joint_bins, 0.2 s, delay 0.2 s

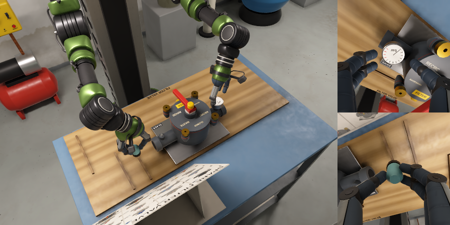R joints 10 21 66 40 -84 93, 605 -241 138, 0 -1 -100, -28 -96 1, 19, tips 0 -19 144, 12 17 146, -12 17 146. L joints -4 14 80 35 -74 118, 586 128 163, 0 0 -100, 47 -88 0, 56, tips 0 37 146, 12 -36 147, -12 -36 146. Torso joints 811. Base. Camera 1060 -338 903, -54 28 -79, 52 86 -5

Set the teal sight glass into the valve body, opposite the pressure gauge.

121 130 129 127 111 115 8 128 128 128 128 128 128 128 128 128 128 128 128 128 128 128 113 128 128 128 128 128 128 128 128 128 128 128 128 128
